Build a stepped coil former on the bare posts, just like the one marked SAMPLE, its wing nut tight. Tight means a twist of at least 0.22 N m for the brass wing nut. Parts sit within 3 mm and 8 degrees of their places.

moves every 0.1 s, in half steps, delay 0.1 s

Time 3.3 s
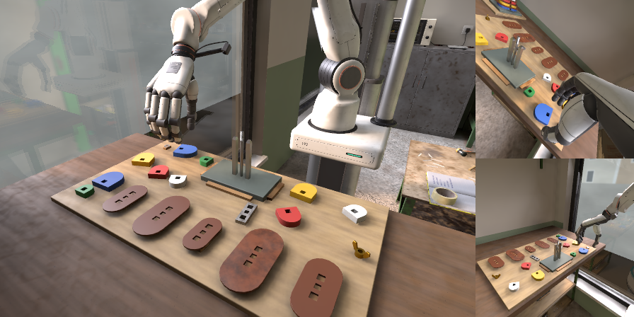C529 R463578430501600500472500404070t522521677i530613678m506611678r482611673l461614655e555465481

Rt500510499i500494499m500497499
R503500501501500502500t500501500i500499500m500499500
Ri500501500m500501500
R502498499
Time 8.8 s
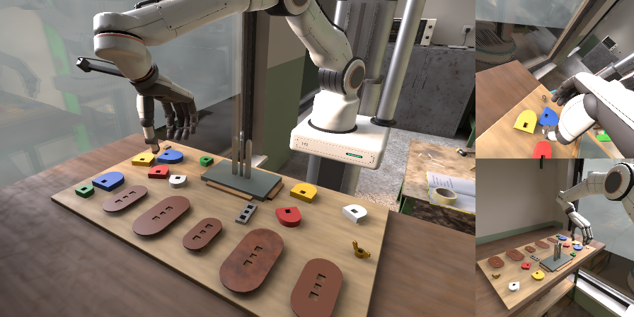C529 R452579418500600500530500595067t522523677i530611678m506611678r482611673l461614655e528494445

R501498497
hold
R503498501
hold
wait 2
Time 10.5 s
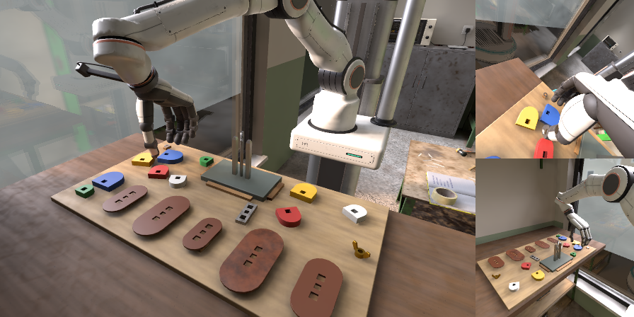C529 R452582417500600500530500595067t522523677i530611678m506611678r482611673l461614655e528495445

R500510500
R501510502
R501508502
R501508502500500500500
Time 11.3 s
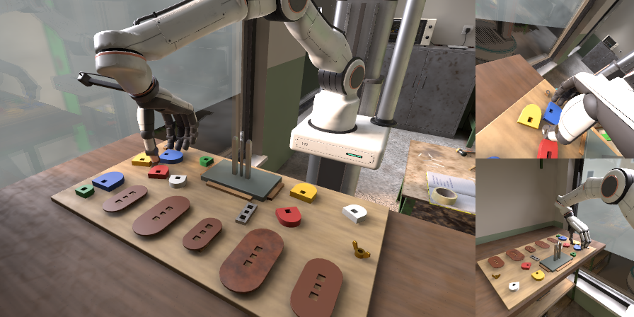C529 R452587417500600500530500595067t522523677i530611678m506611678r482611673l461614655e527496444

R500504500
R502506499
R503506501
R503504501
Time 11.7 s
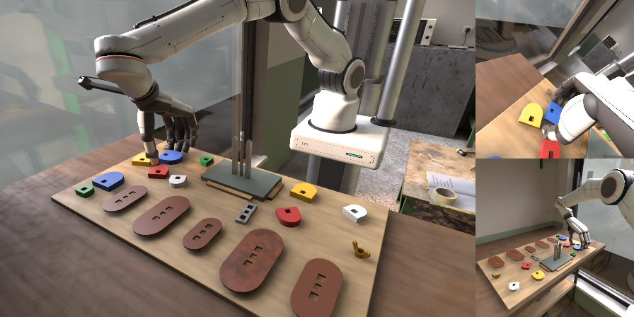C529 R452588417500600500530500595067t522523677i530611678m506611678r482611673l461614655e526497444

R501504502
R501506502
R503498501
Ri500500501
hold
R501498502
hold
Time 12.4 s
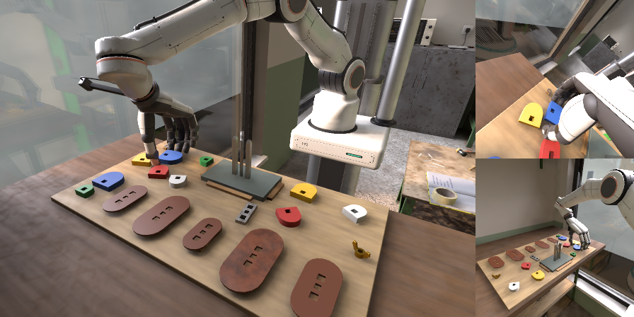C529 R452588417500600500530500595067t522523677i529610678m506611678r482611673l461614655e526497444

hold
Rt500503500i501496500m500497500r500497500l500497500
Rt500509500i500490500m500491500r500491500l500491500
R501500502500500500500t500501500i500498500m500500501r500494500l500494500
Rt500506499i500496499m500499500r500494500l500495500
Rt500512498i500493498m500497499r500495500l500496500
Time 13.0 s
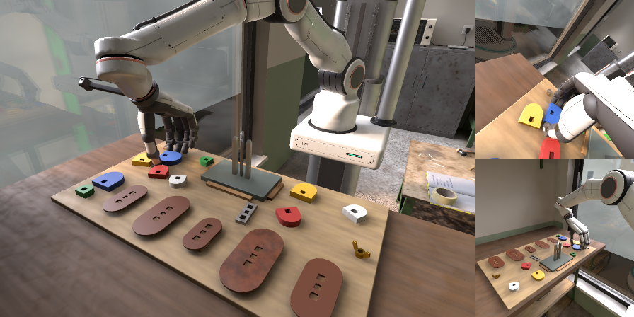C529 R452588417500600500530500595057t522527677i530605678m506607678r482604673l461607655e526497444

Rt501519497i500490498m500493498r500496500
R503496501i500490499
R503492501r500499500l500498500
R504482499t501515497i500489498m500495499
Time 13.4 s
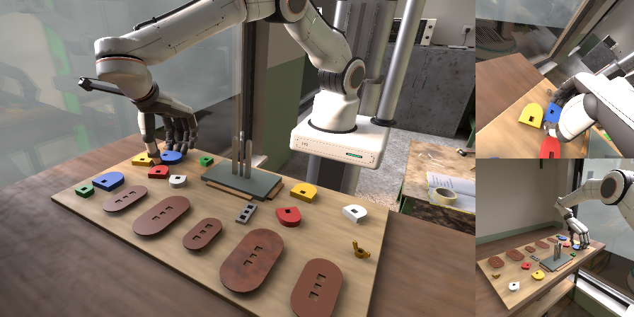C529 R452588417500600500530500595051t521532676i530604678m506605677r482600673l461603655e526497444

R511458496500502500500r500499500
R523436489
R545422478500504500500
R568416466500508500500
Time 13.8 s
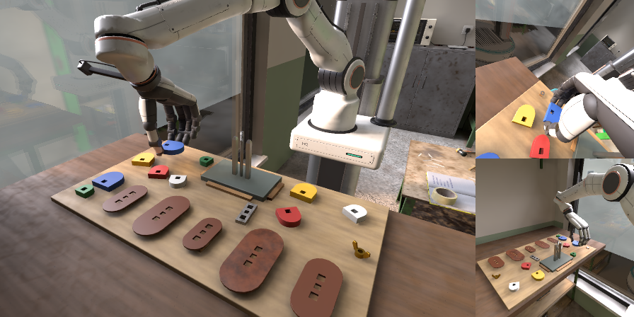C529 R455578415500600500531500595051t521532676i530603678m506605678r482599673l461602655e529494444

R586410457500512500500
R597412453502512499500
R600420449501512497500
R599436450501512497500
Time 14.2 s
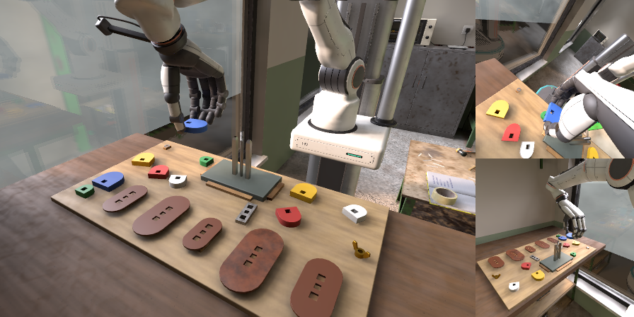C529 R474559405499600500538501592051t521532676i530603678m506605678r482599673l461602655e539484445

R597458453501512497500
R599478452501512497500
R596492453500512496500
R584500458499510496500
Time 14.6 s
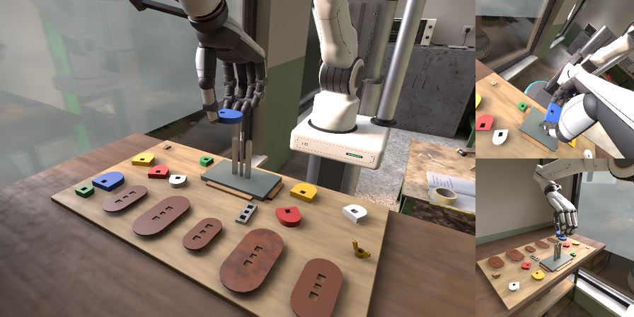C529 R498550393499600500548500588051t521532676i530603678m506605678r482599673l461602655e550479443

R562504471499508498500
R541504484
R521510494
R508514499499502496500
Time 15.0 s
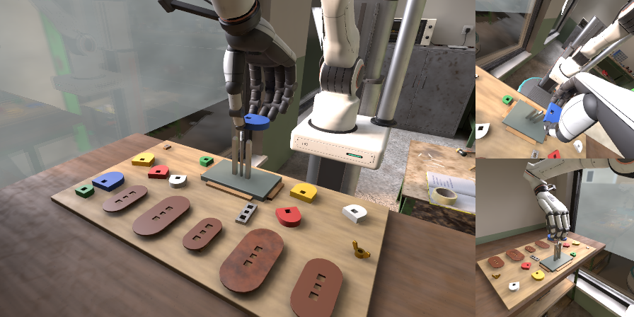C529 R507551389499600500551500586051t521532676i530603678m506605678r482599673l461602655e553478442

R501510502
R499502503
hold
hold
R500504504
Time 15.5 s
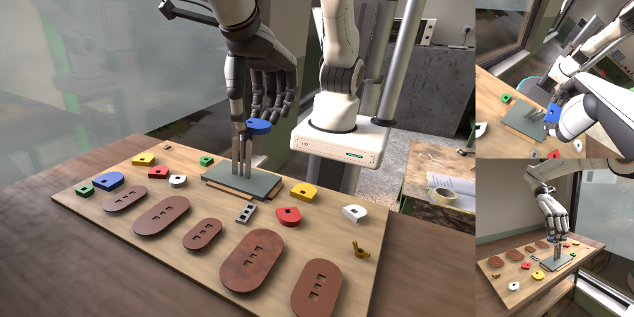C529 R507553388500600500551500586051t521532676i530603678m506605678r482599673l461602655e553478442

R500512506500502500500
R501516508500504500500
R500514506
R500514504t502516497i499490498
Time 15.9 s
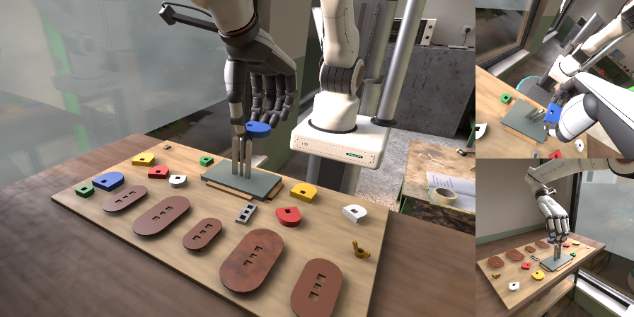C529 R507556389500600500553500585051t521532676i530603678m506605678r482599673l461602655e553478442

R501518504
R501520504
R501518502
R501518502
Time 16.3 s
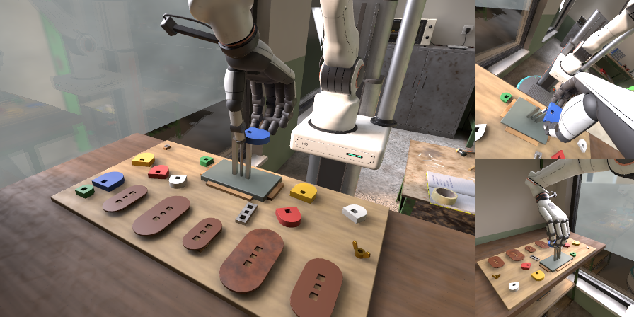C529 R507560390500600500553500585051t522532676i530603678m506605678r482599673l461602655e553478442

R501518502
R501522502
R501528502
R501538502
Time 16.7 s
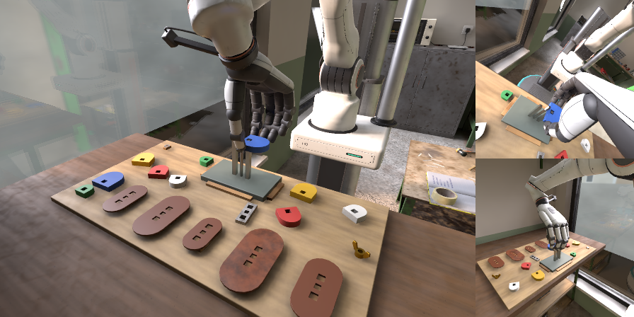C529 R507565390500600500553500585051t522532676i530603678m506605678r482599673l461602655e552480441

R501546502
R501556504
R501558502
R501546502
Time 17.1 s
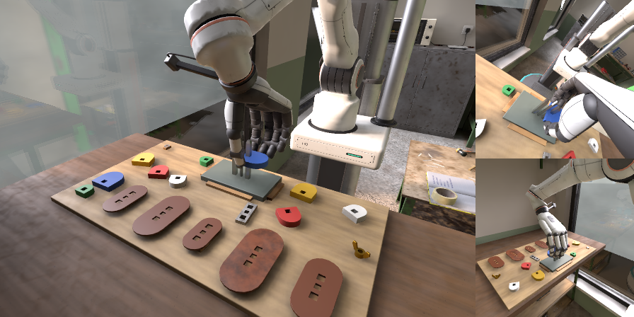C529 R507577390500600500553500585051t522532676i530603678m506605678r482599673l461602655e550482438

R501530502
R501516502
R501510502
R501506502
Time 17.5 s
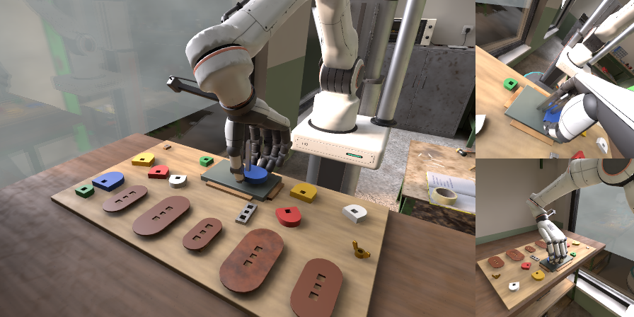C529 R507584389500600500553500585051t522532676i530603678m506605678r482599673l461602655e549483437

R501504502
R501502502
hold
hold
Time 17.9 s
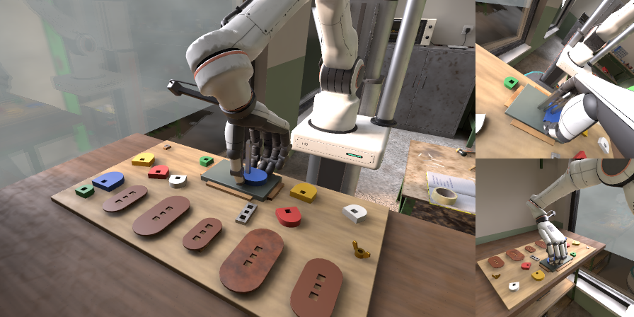C529 R507585390500600500553500585051t522532676i530603678m506605678r482599673l461602655e549483437

Rt501512498i500492499m500497500
Rt500504500i500497500m500499500
Rt500499500i500501500m500501500r500501500l500501500
Rt500499500i500501500r500502500l500502500
Rt500498500i500502500m500502500r500503500l500503500
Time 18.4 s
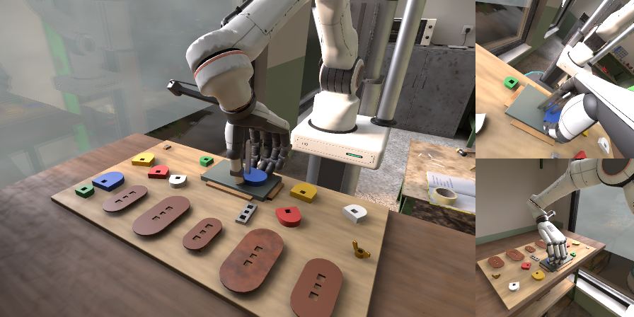C529 R507585390500600500553500585054t522530677i530605678m506606678r482600673l461602655e549483437

Rt500498500i500502500m500503500r500503500l500503500
Rt500493500i500505500m500506500r500507500l500507500
Rm500504500r500509500l500510500
Rm500501500l500508500
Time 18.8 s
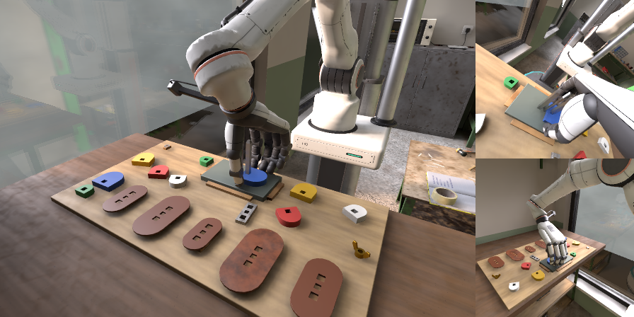C529 R507585390500600500553500585065t522524677i530610678m506611678r482607673l460611655e549483437

Rr500504500
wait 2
R499496503
R499482503
R501464502
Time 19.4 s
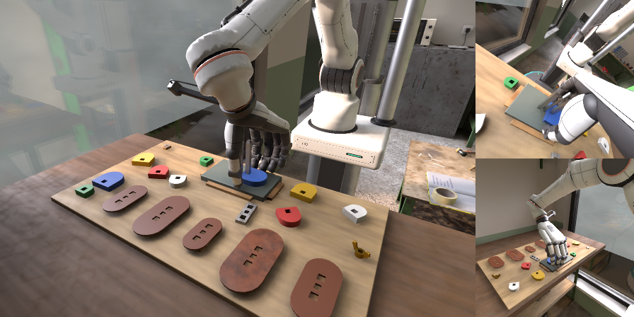C529 R507584390500600500553500585066t522523677i530610678m506610678r482611673l460614655e549483438

R499440503
R492424501500496500500
R470412499500482500500
R447414497502470499500
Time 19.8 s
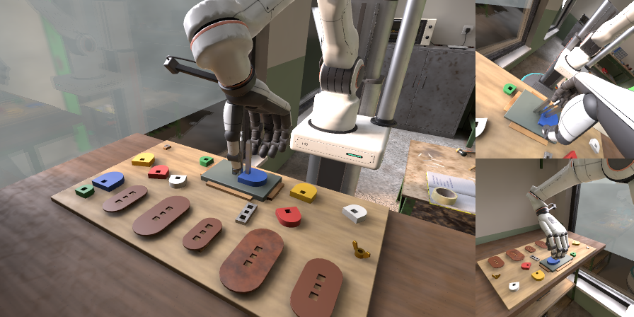C529 R506573390500600499552501586066t522523677i530610678m506610678r482611673l460614655e551480440

R423422496503456501500
R405436495501448502500
R396456494501442502500
R390476494501438502500
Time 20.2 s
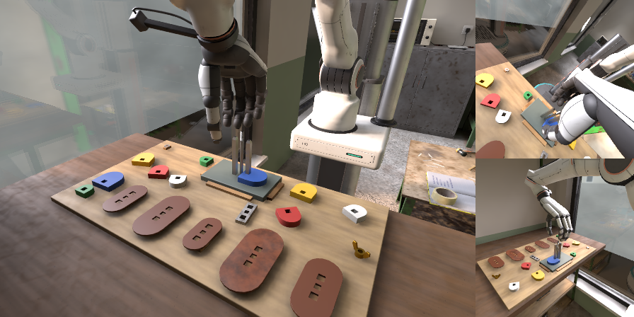C529 R491555388501600499523500597066t522523677i530610678m506610678r482611673l460614655e548483438

R392490493501436504500
R392496493500438504500
R390504494498438505500
R387518493497436503500
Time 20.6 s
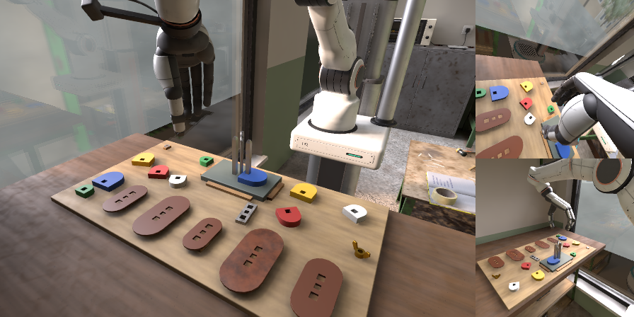C529 R464552386502600501471500596066t522523677i530610678m506610678r482611673l460614655e542489436

R391540491495436504500
R391562491496438506500
R394580493496440506500
R401586494496444506500
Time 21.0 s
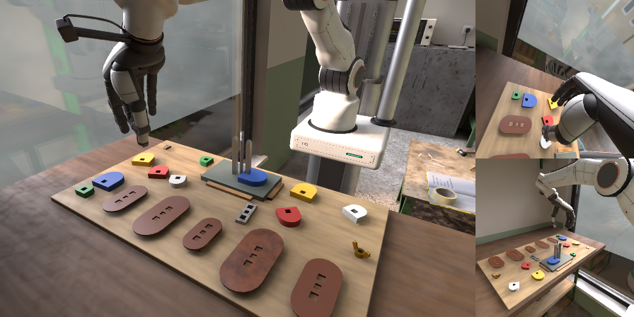C529 R444561385503600501434501575066t522523677i530610678m506610678r482611673l460614655e538490438

R425580495496458506500
R452570498496472506500
R476548499496484506500
R492524501
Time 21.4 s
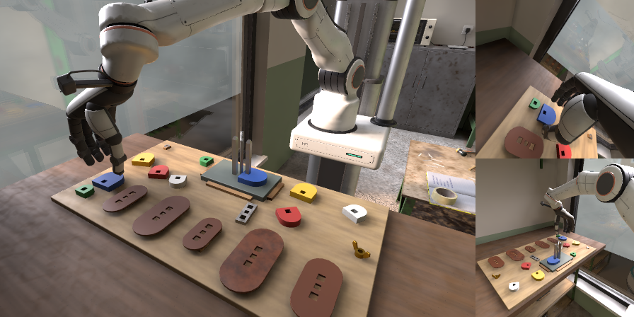C529 R426579383502600502413501550066t522523677i530610678m506610678r482611673l460614655e532495439

R498506501
hold
R503500501
hold
